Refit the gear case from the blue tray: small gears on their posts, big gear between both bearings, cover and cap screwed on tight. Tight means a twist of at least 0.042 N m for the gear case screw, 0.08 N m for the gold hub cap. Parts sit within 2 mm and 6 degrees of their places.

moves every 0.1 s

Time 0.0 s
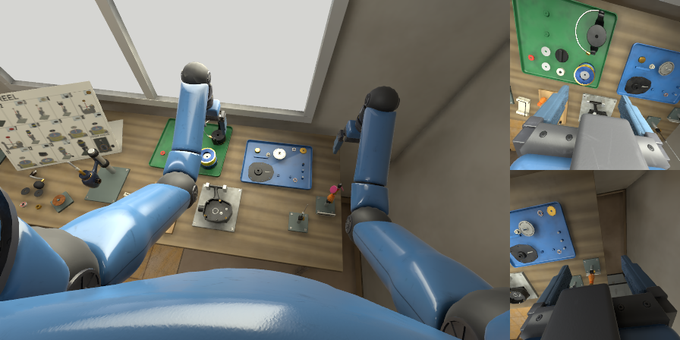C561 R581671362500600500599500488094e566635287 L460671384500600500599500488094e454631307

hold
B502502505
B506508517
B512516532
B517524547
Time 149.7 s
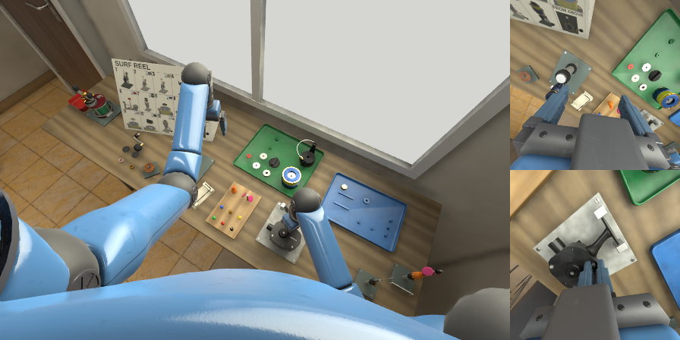C561 R533709311499600499583501556011e557650235 L460670385500600500599500488094e453631308

R489500513
R489499502
R497499490
R506499485
R512501480
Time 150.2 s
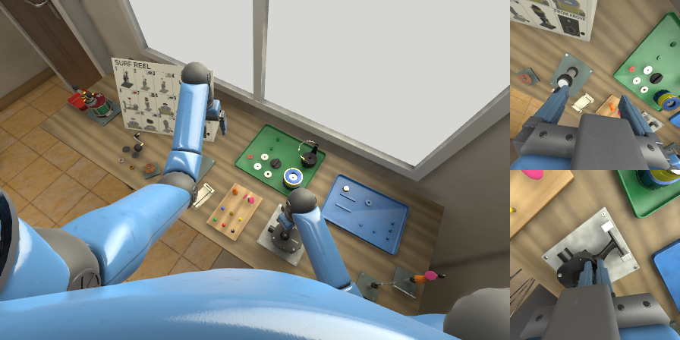C561 R531709309498600503583500556010e558650232 L460671384500600500599500488094e454631306

R515501476
R517501478
R517502481
R514502486
R511502489
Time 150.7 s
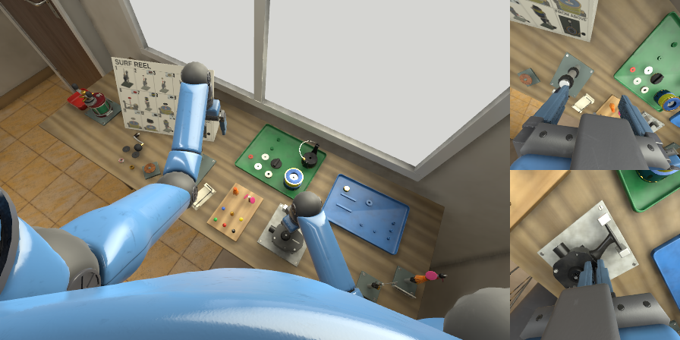C561 R534709307498600502583500556010e560650230 L460671384500600500599500488094e454631306

R503500497
R499500502
hold
hold
hold
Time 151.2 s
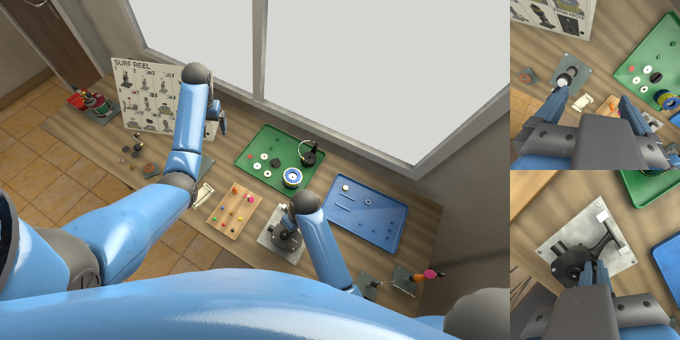C561 R534709308500600500583500556010e559650231 L460671384500600500599500488094e455631306

R501499499500500500490
hold
hold
hold
hold
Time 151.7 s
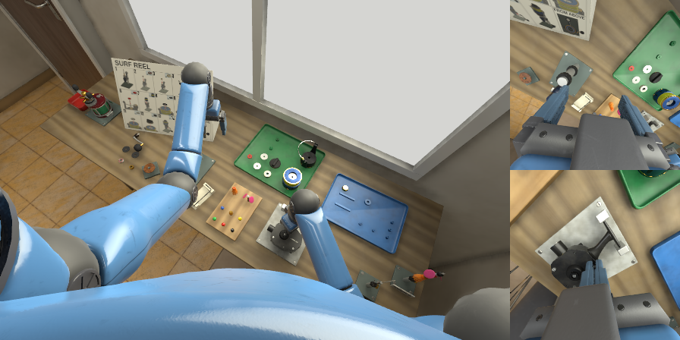C561 R533709308500600500583500556005e558650232 L460671384500600500599500488094e454631307

hold
hold
hold
R500499499500523500500
R500499499500547500500
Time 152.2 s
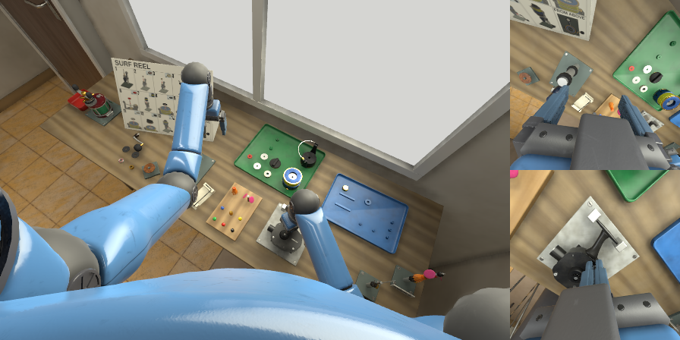C561 R534709308500600500594500534005e558650232 L460671384500600500599500488094e454631307

R500499500500554500500
R500499500500554500500
R500499500500554500500
R500499500500555500500
R500499500500555500500
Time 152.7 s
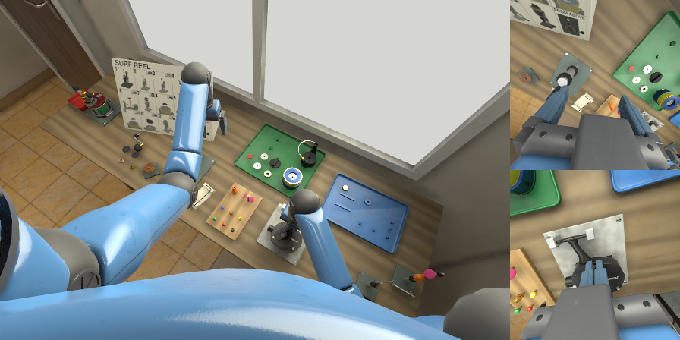C561 R534709308500600500577500436006e558650232 L460671384500600500599500488094e454631307

R500499500500554500500
R500499500500554500500
R500499500500555500500
R500499500501555500500
R500500500501551500500
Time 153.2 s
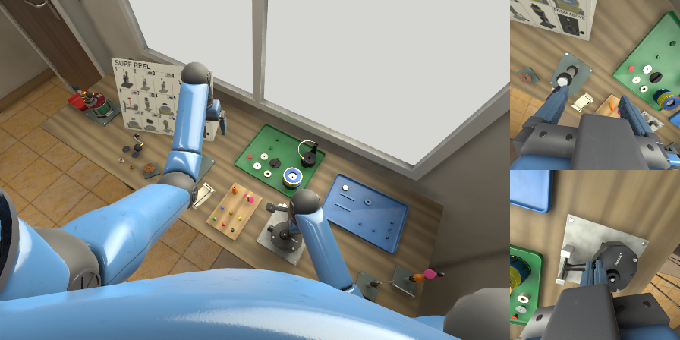C561 R534709308500600500485500401005e558650232 L460671384500600500599500488094e454631307

R499500500500531500500
R500500500500511500500
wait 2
R500500500500500500510
R500500500500500500509
hold
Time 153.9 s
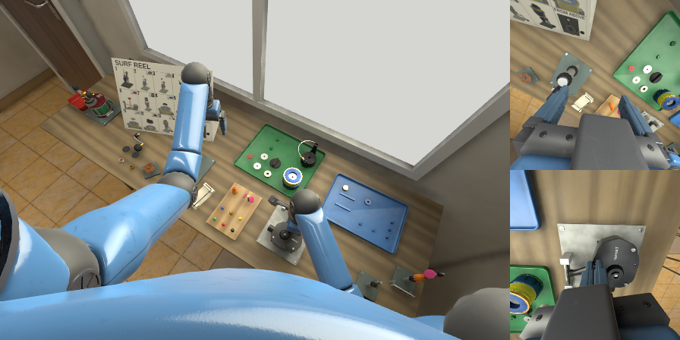C561 R534709308500600500467500406005e558650232 L460671384500600500599500488094e454631307

hold
hold
hold
R500499500
R500495500
R500490500500498500500
